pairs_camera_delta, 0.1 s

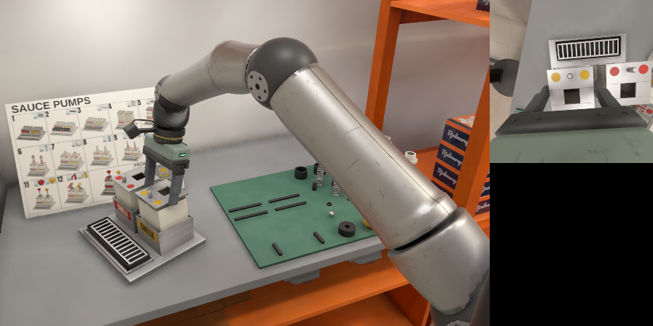R -188 64 951, -18 93 31, -69 -34 63, 86. Camera 1458, -1 -88 -48

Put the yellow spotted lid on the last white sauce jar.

position x=+0 y=+5 z=+3 rotation rx=+0.0 ry=+0.0 rz=+0.1 grip=-10
